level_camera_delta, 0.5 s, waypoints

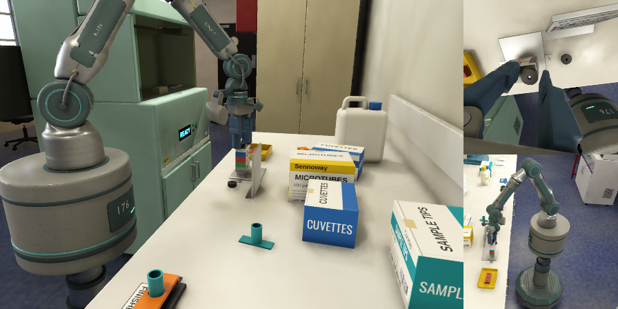R 17 281 1009, 0 100 1, -64 1 -77, 38. Camera 399, 0 30 95, 100 1 0

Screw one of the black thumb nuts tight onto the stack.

R512501500499419500481
